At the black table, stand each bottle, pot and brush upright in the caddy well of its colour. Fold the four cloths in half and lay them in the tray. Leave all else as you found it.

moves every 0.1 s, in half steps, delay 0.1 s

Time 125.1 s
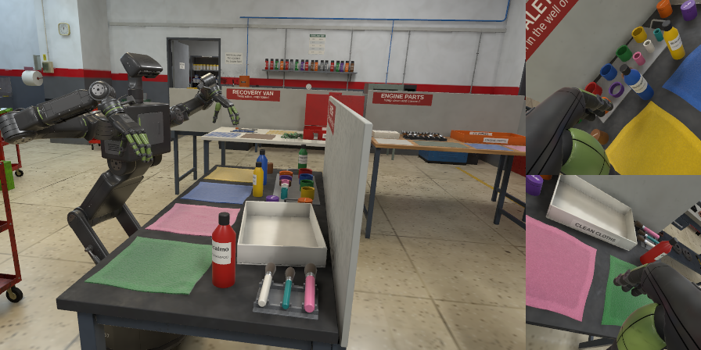C515 R396567533499600499591500459096t515488623i521606624m504606625r487607622l472604602e304546535 L453554697499600500409500541096t515512623i521394624m504394625r487393622l472396602e414533777

hold
B503497495
B512488483
B523476467
R505506486 B532466454
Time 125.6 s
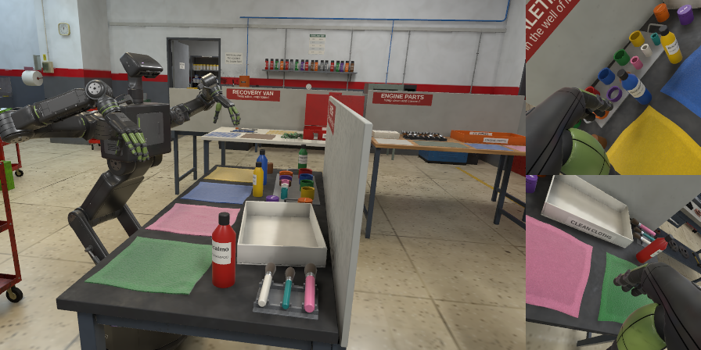C515 R393566530499600499590500455096t515488623i521606624m504606625r487607622l472604602e302546533 L455554691500600499410500544096t515512623i521394624m504394625r487393622l472396602e418533773

B537461447
B538461446
B534465451
B526472461
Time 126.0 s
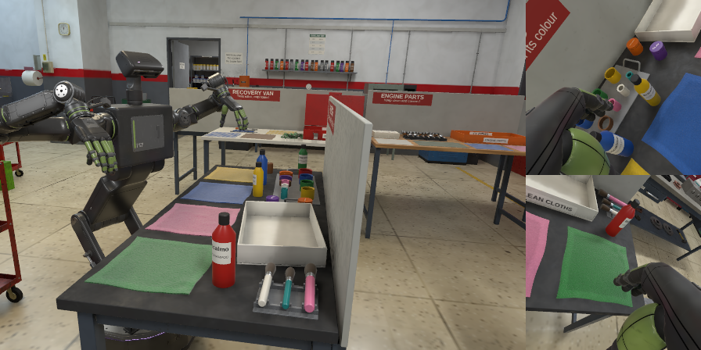C515 R380568500499600500582501442096t515488623i521606624m504606625r487607622l472604602e291546521 L466554650499600500418499557096t515512623i521394624m504394625r487393622l472396602e440532741

B515483477
hold
hold
L503500512
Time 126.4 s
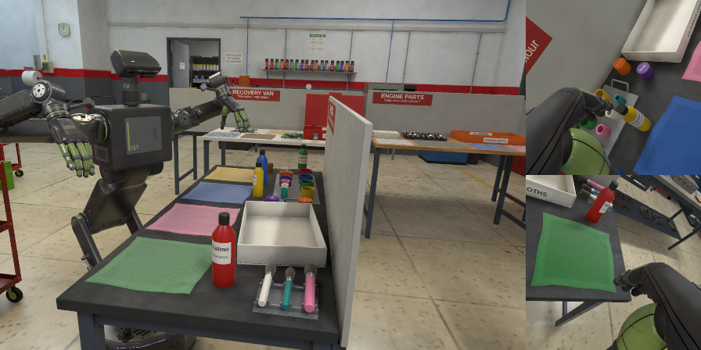C515 R372567491499600500578501437096t515488623i521606624m504606625r487607622l472604602e283546516 L467554636499600500422499562096t515512623i521394624m504394625r487393622l472396602e450534723

hold
hold
hold
hold
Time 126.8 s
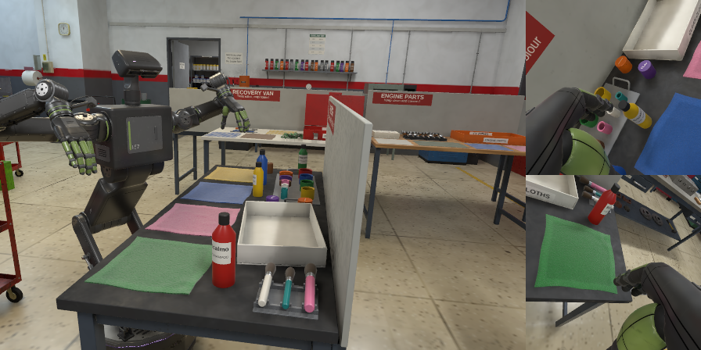C515 R373567493499600500578500438096t515488623i521606624m504606625r487607622l472604602e283546516 L468554637499600500422500562096t515512623i521394624m504394625r487393622l472396602e450533724

hold
hold
R500496502 L500496502
R502484500e500486500 L500486500e500486500
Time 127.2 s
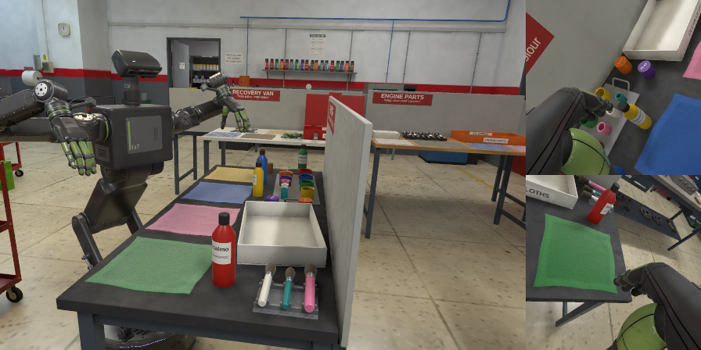C515 R373567493499600500578500438096t515488623i521606624m504606625r487607622l472604602e283546516 L467554637499600500422500562096t515512623i521394624m504394625r487393622l472396602e450533724

R502468500e500468500 L502468500e500470500
R502454500e501460498 L502454500e498454500
R500448500e503460497 L502448500e496446499
R500448500e503460497 L502448500e498450499
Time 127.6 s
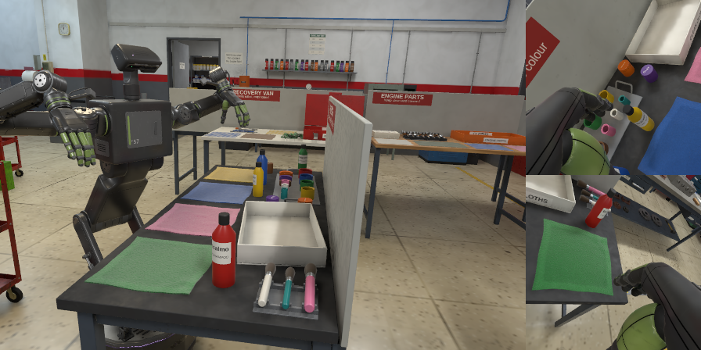C515 R373559492499600500578500438096t515488623i521606624m504606625r487607622l472604602e284541516 L467546637499600500422500562096t515512623i521394624m504394625r487393622l472396602e449527724

R500458500e502460500 L500458500e500460500
R500464500e498460500 L500464500e502464500
R500470500e493454506 L500472500e506472500
Re493470506 L500486500e506488500
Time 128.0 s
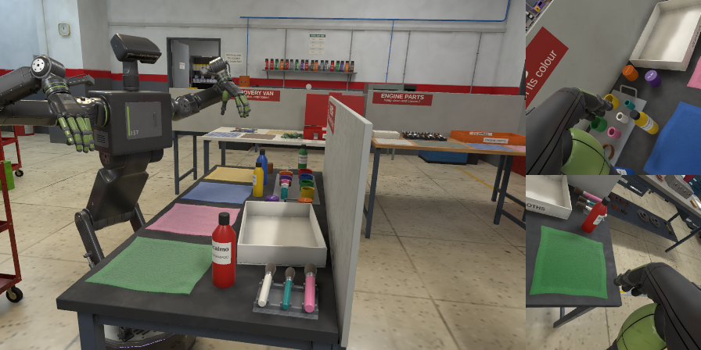C515 R373550492499600500578500438096t515488623i521606624m504606625r487607622l472604602e284532515 L468537637499600500422500562096t515512623i521394624m504394625r487393622l472396602e449517724

hold
hold
hold
hold
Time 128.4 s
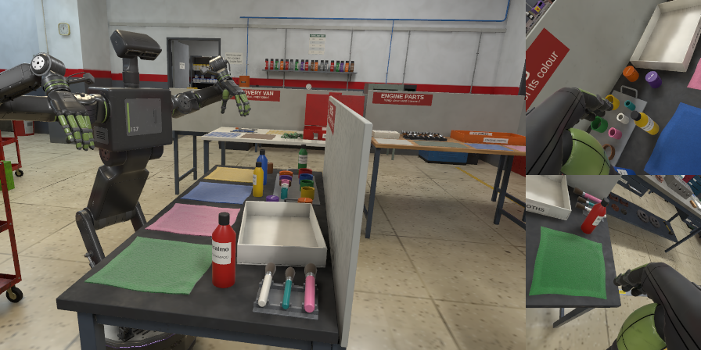C515 R373549492499600500578501438096t515488623i521606624m504606625r487607622l472604602e283529516 L468537637499600500422500562096t515512623i521394624m504394625r487393622l472396602e450516724

hold
L504500501
L511504503498496500500
L522508505496492501500
L532514504495490503500e507528502
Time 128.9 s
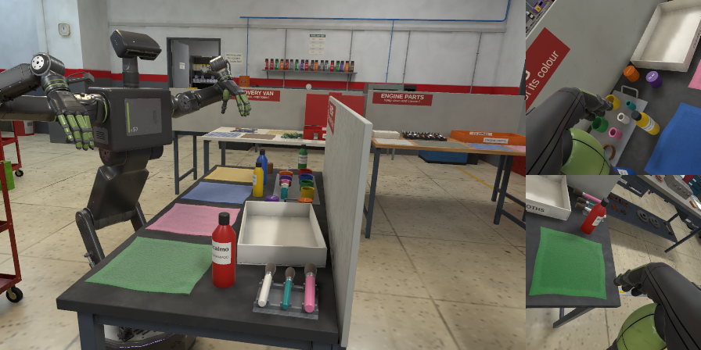C515 R373549492499600500578500438096t515488623i521606624m504606625r487607622l472604602e283529516 L469537637499600499420500561096t515512623i521394624m504394625r487393622l472396602e451519724

L542522504495488503500e510534499
L548530502495486503500e515544496
L551538497493484504500e522552490
L552546493495484503500e522556488
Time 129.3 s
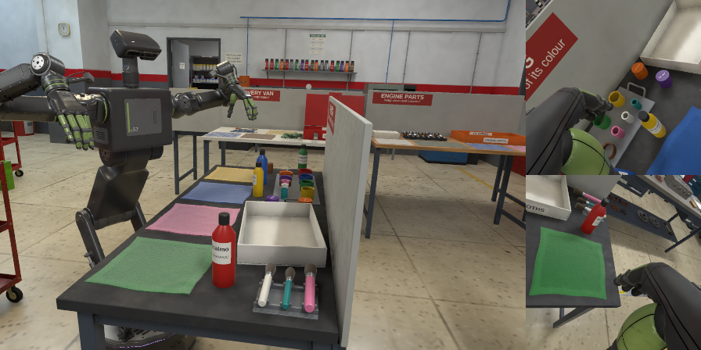C515 R373549492499600500578500438096t515488623i521606624m504606625r487607622l472604602e283529516 L477542638497600495416500554096t515512623i521394624m504394625r487393622l472396602e453525723

Re500498502 L550550487497486503500e528556478
L546556480499488502500e530556472
L542556471500490500500e532552463
L536558464504492499500e534548456
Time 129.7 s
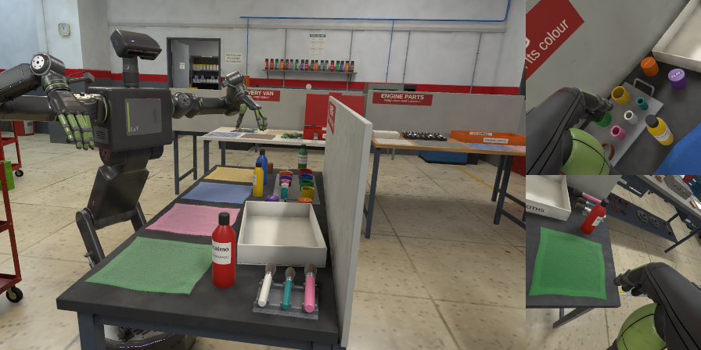C515 R373549492499600500578500438096t515488623i521606624m504606625r487607622l472604602e283529516 L488553635494600492411499545096t515512623i521394624m504394625r487393622l472396602e459537719

L529552460506496499500e534542454
R500498500e499494502 L522546457505498497500e530534455
L514540459505498495500e526528456
L509532465505498495500e521520462
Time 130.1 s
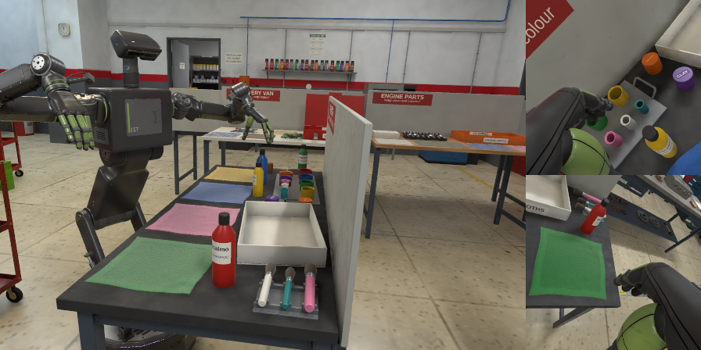C515 R373549492499600500578501438096t515488623i521606624m504606625r487607622l472604602e284529516 L495567625496600496409498541096t515512623i521394624m504394625r487393622l472396602e467548707

L507526469505500495500e518516464
L504516476505502495500e514510474
L502510485e508504483
hold
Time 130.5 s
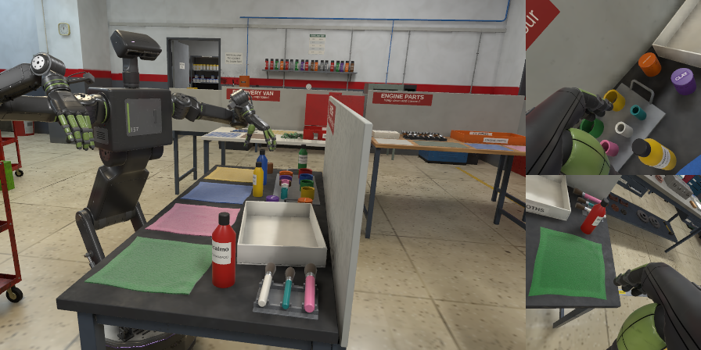C515 R373549492499600500578501438096t515488623i521606624m504606625r487607622l472604602e284529516 L497572619499600500409499541096t515512623i521394624m504394625r487393622l472396602e470550702

L498500500500500498500
hold
L499498502
hold
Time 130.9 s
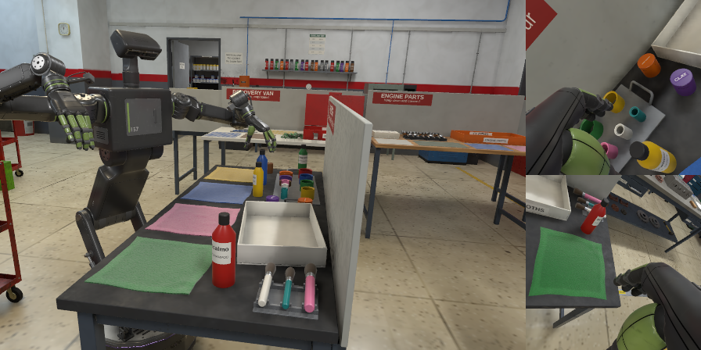C515 R373549492499600500578501438096t515488623i521606624m504606625r487607622l472604602e283528516 L497572618500600500409500541096t515512623i521394624m504394625r487393622l472396602e470550701

hold
hold
L499496504
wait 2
L498500500t500499500i500501500m500501500r500501500l500501500
L498506500t500489501i500512501m500512500r500512500l500509505
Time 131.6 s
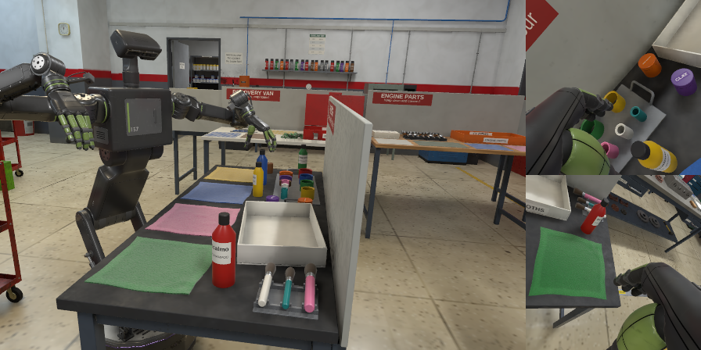C515 R373549492499600500578501438096t515488623i521606624m504606625r487607622l472604602e283528516 L497572619500600500409500541096t515512623i521394624m504394625r487393622l472396602e470550701

L500512500i500513501l500508504
L500516500t500485501i500514501m500512500r500512500
L500518500t500487500i500512500m500512500r500512500l501510504
L500518500t500487500i500512500m500512500r500512500l500512502
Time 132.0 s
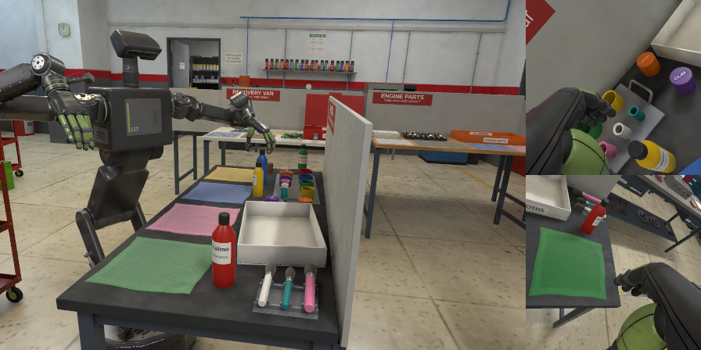C515 R373549492499600500578501438096t515488623i521606624m504606625r487607622l472604602e283528516 L497575618500600500409500541079t515500624i521408625m504406625r488405622l472405607e470551702

L500518500t500495500i500504500m500511500r500511500l500506501
L500518500t500495500i500504500m500505500r500505500l500503500
L500518500m500500499r500503500l500501500
L500518500t500490499i500506499m500500499
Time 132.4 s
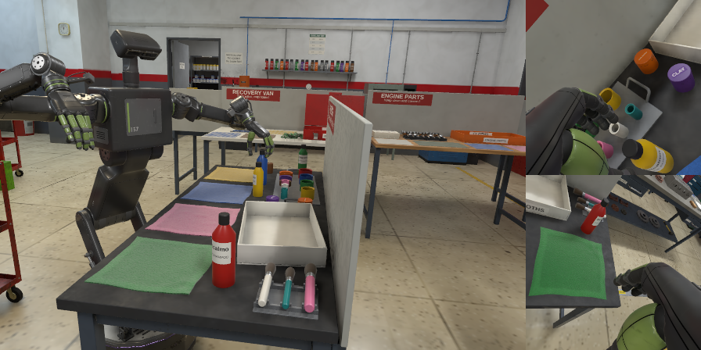C515 R373549492499600500578501438096t515488623i521606624m504606625r487607622l472604602e283528516 L497579618500600500409500541057t515490624i521417626m504418625r488418622l473415609e469552702

L500516500t500498500i500501500m500502500l500502500
L500518500t500492499i500504499m500505500
L500518500t500503500i500498500m500501500
L500518500
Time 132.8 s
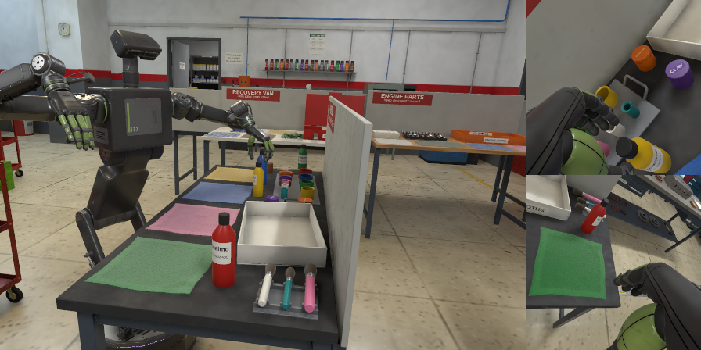C515 R373549492499600500578501438096t515488623i521606624m504606625r487607622l472604602e283528516 L497583618500600500409500541048t515484624i521421625m504420625r488419622l473417609e468553703

L499516502m500498501
L499516502
L498512500
L498506500
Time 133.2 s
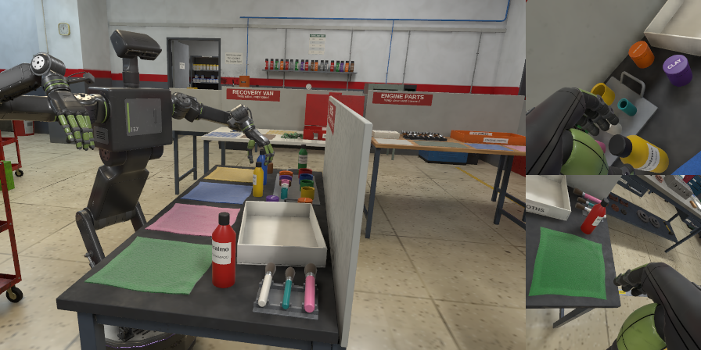C515 R373549492499600500578501438096t515488623i521606624m504606625r487607622l472604602e283528516 L497588618500600500409500541052t515486624i521420625m504419626r488419622l473417609e468554704

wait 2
L500498502
Lt500495500i500505500m500506499r500505500l500504500
hold
Lr500505500l500504500
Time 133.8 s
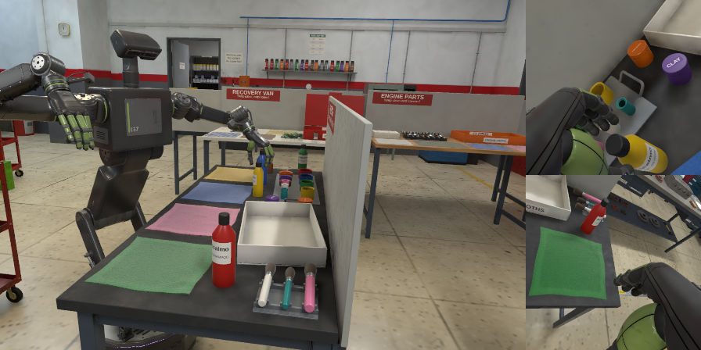C515 R373549492499600500578501438096t515488623i521606624m504606625r487607622l472604602e283528516 L497588618500600500409500541050t515486624i521420625m504420626r488420622l473418609e468554704

Lt500496500i500504500m500505500r500505500l500504500
Li500504500r500505500l500504500
Lt500497500i500504500m500504500r500505500l500504500
Lt500497500i500504500m500504500r500505500l500504500
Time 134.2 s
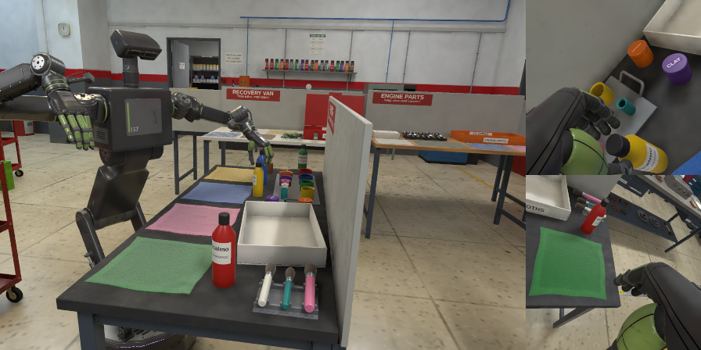C515 R373549492499600500578501438096t515488623i521606624m504606625r487607622l472604602e283528516 L497588618500600500409500541038t515480624i521427625m504427625r488427622l472423609e468554704

Lt500497500i500504500m500504500r500505500l500504500
Lt500497500i500504500m500504500r500505500l500504500
Lt500497500i500504500m500504500r500505500l500505500
Lt500497500i500504500m500504500r500505500l500505500
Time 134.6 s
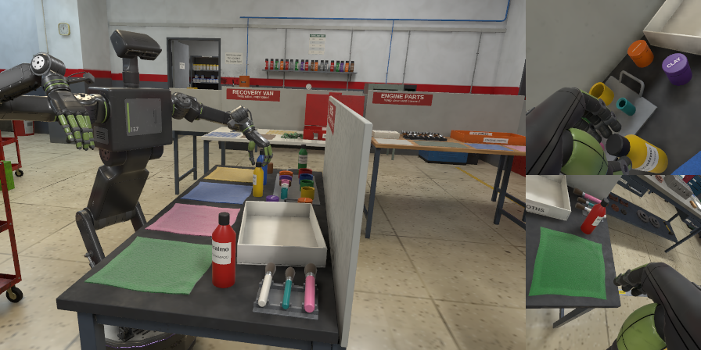C515 R373549492499600500578501438096t515488623i521606624m504606625r487607622l472604602e283528516 L497588618500600500409500541030t515477624i521431625m504432625r488433622l472428609e468554704

Lt500496500i500504500m500504500r500505500l500505500
Lt500501500i500504500m500504500r500505500l500506500
Li500504500m500504500r500505500l500506500
Li500504500m500504500r500505500l500506500
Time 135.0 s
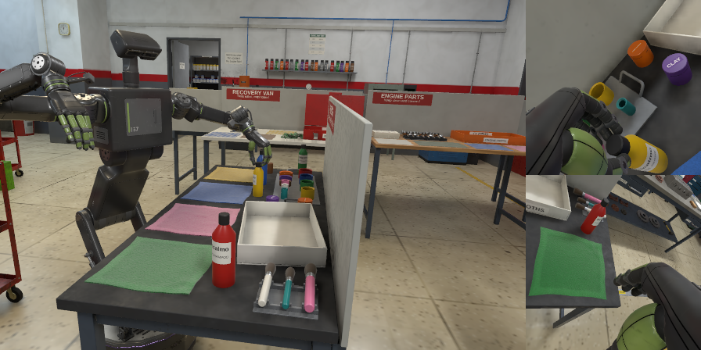C515 R373549492499600500578501438096t515488623i521606624m504606625r487607622l472604602e283528516 L497588618500600500409500541023t515474624i521436625m504437625r488439622l472434609e468554704

Li500505500m500505500r500505500l500506500
Li500505500m500505500r500505500l500506500
Lt500495500i500501500m500500499r500501500l501502500
Lt501485497i500504498m500500499
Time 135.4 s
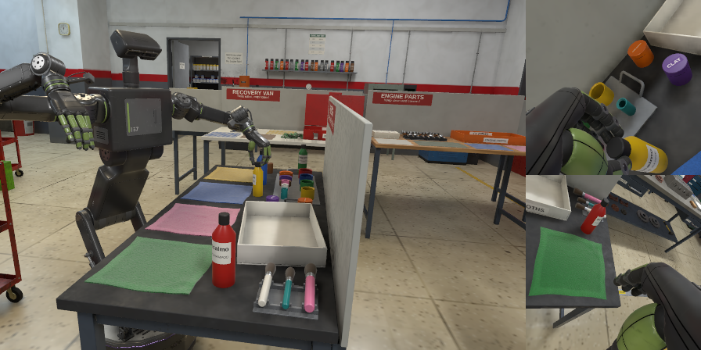C515 R373549492499600500578501438096t515488623i521606624m504606625r487607622l472604602e283528516 L497588618500600500409500541022t515477624i521441626m504441625r488445622l472442610e468554704

L499500502t502476494i500507497m500502498
Lt502477493i499511496m500506498
Lt501485497i499511497m500508498r500501500l500502500
Lt500487497
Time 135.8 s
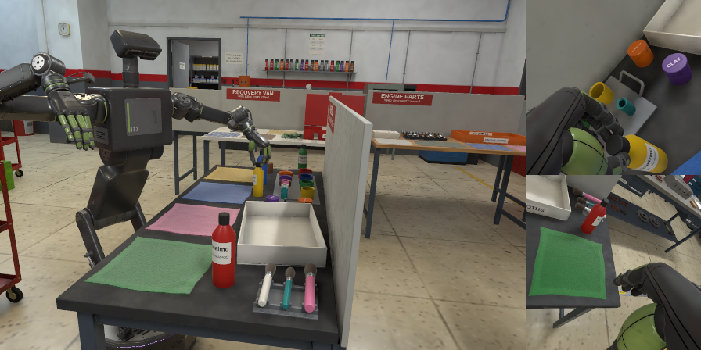C515 R373549492499600500578501438096t515488623i521606624m504606625r487607622l472604602e283528516 L497588618500600500409500541018t516472624i522439626m504439625r488445622l473442610e468554704

hold
Lt501485496r500501500
hold
hold
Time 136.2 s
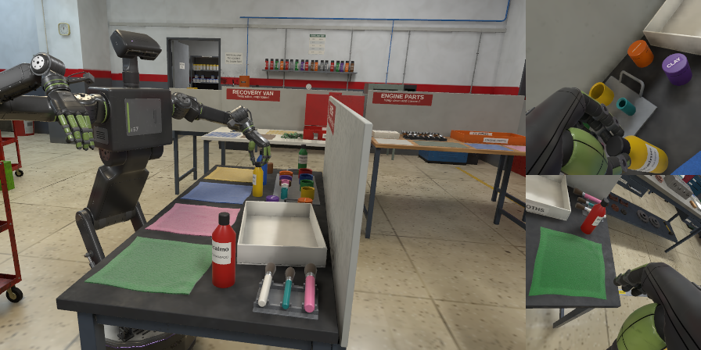C515 R373549492499600500578501438096t515488623i521606624m504606625r487607622l472604602e283528516 L497588618500600500409500541018t516473624i521440626m503440626r488446622l473444609e468554704

L500488502
L500476502
L500460500t500483495i499510496
L500448500t500484495m501506497
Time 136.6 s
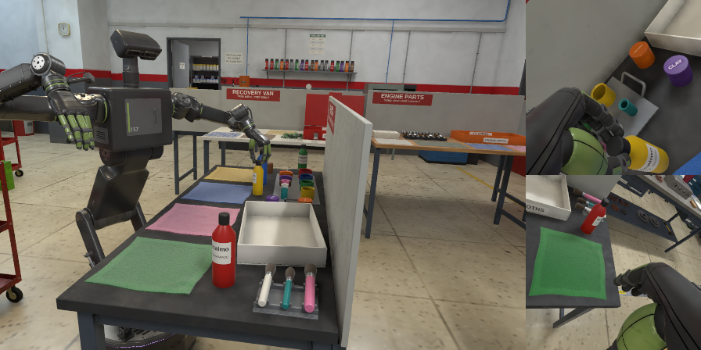C515 R373549492499600500578501438096t515488623i521606624m504606625r487607622l472604602e283528516 L497585618500600500409500541018t516473624i521440626m503440626r488446622l473444609e468554703

L502438500t500482495i499511496m501507497
L506432499t501480494i500512496
L514436498500498500500t501478493i500513495m501508496
L524446498500496500500
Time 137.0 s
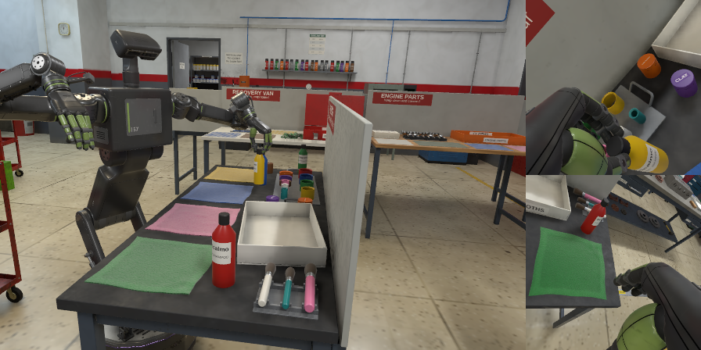C515 R373549492499600500578501438096t515488623i521606624m504606625r487607622l472604602e283528516 L499572617500600500409500541018t515473624i521440626m504440626r488446622l473444609e471552700

L538462494500494500500
L551478491500492500500
L563488488500490500500
L569494488500488498500
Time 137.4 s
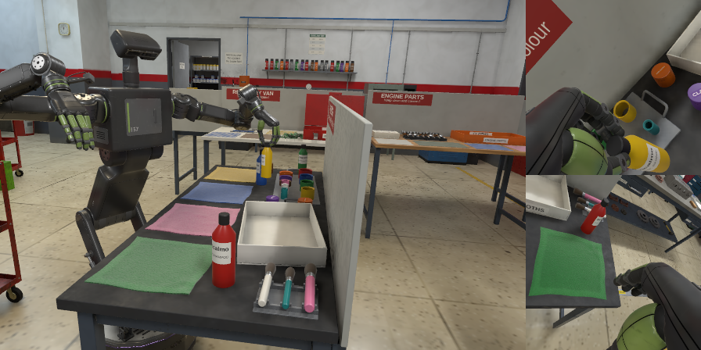C515 R373549492499600500578501438096t515488623i521606624m504606625r487607622l472604602e283528516 L510566615499600500407499536018t515473624i522440625m504440626r488446622l473444609e475551692

L569496488500488498500
L569496488500488498500
L569494488500490498500
L571494488500490498500
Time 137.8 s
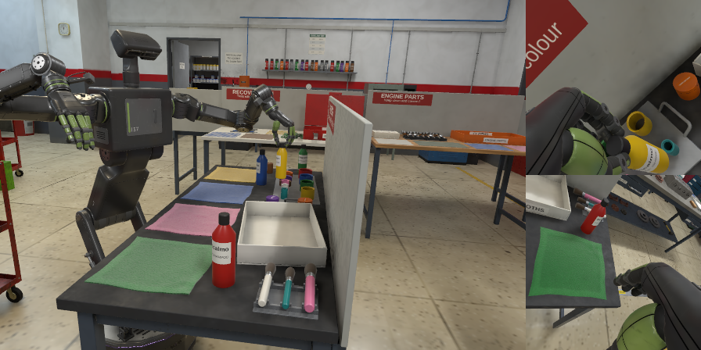C515 R373549492499600500578501438096t515488623i521606624m504606625r487607622l472604602e283528516 L524566613500600501404500528018t515473624i522440625m504440626r488446622l473444609e477551686

L569496488498488499500e513486462
L569496488498488499500
L567496489500488498500
L563498490500490498500
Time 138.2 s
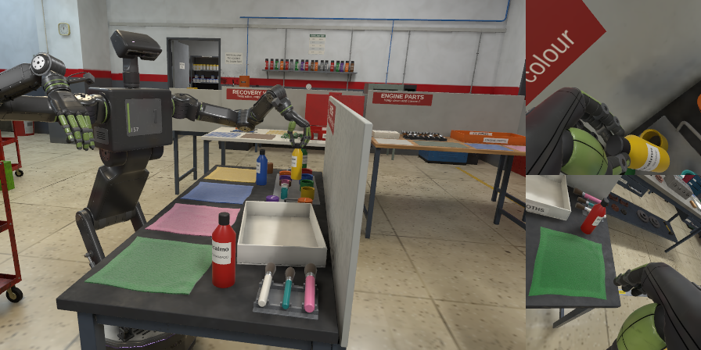C515 R373549492499600500578501438096t515488623i521606624m504606625r487607622l472604602e283529516 L541566610499600500402499519018t515473624i522440625m504440626r488446622l473444609e480549674

L553500490500492498500
L540506494500494498500
L524516496
L512520497500498498500
